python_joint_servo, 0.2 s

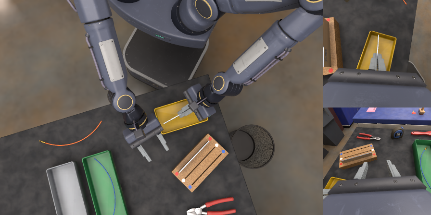R joints -41 62 -10 74 65 15 96, 573 261 119, 41 70 -59, 86 -51 0, 55. L joints 70 23 47 129 1 9 111, 414 277 44, 51 -34 -79, -55 -84 0, 2. Torso joints 505. Camera 530 265 938, -11 -7 -99, -47 88 -1
right.servo_j([-0.723, 1.085, -0.171, 1.285, 1.135, 0.260, 1.673])
right.gripper.move(0.055)
left.servo_j([1.221, 0.399, 0.820, 2.249, 0.021, 0.152, 1.934])
left.gripper.move(0.002)
torso.move(0.505)

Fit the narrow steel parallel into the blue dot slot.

left.servo_j([1.283, 0.325, 0.904, 2.237, 0.072, 0.227, 1.934])
left.gripper.move(0.000)
